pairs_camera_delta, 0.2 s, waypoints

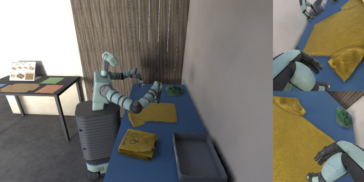R 190 111 1455, -8 97 22, 41 -17 90, 29, tips 12 19 104, 18 60 105, 3 60 105. L 54 -37 1788, 2 91 42, -67 -30 68, 30, tips 12 -18 104, 18 -60 105, 4 -60 106. Base. Camera 848, -2 -91 -42

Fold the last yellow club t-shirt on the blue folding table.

R: position x=+23 y=-19 z=+12 rotation rx=+1.9 ry=-0.8 rz=-2.0 grip=+1 thumb thumb_x=+0 thumb_y=+0 thumb_z=+0 index index_x=+0 index_y=+0 index_z=+0 middle middle_x=+0 middle_y=+1 middle_z=+0 | L: position x=+8 y=-8 z=-14 rotation rx=+0.2 ry=+7.2 rz=+3.4 thumb thumb_x=+0 thumb_y=+0 thumb_z=+0 index index_x=+0 index_y=+0 index_z=+0 middle middle_x=+0 middle_y=+0 middle_z=+0 | base forward=+0 left=+0 turn_left=+0.0
